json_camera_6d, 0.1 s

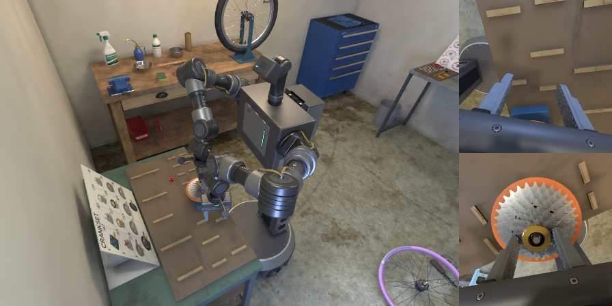R -124 129 1200, -4 73 68, -26 -66 70, 49. L -55 250 1052, -5 73 68, -98 8 -15, 63. Base. Camera 1905, 4 -73 -68
{"right": {"position": [-0.124, 0.129, 1.200], "rotation": [-0.964, 0.148, -0.223, -0.264, -0.663, 0.701], "gripper": 0.049}, "left": {"position": [-0.055, 0.250, 1.052], "rotation": [0.167, 0.678, -0.716, -0.985, 0.082, -0.153], "gripper": 0.063}, "base": [0.000, 0.000, 0.000]}

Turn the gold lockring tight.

{"right": {"position": [-0.124, 0.128, 1.201], "rotation": [-0.963, 0.148, -0.224, -0.264, -0.663, 0.700], "gripper": 0.009}, "left": {"position": [-0.055, 0.250, 1.052], "rotation": [0.167, 0.678, -0.716, -0.985, 0.081, -0.153], "gripper": 0.063}, "base": [0.000, 0.000, 0.000]}
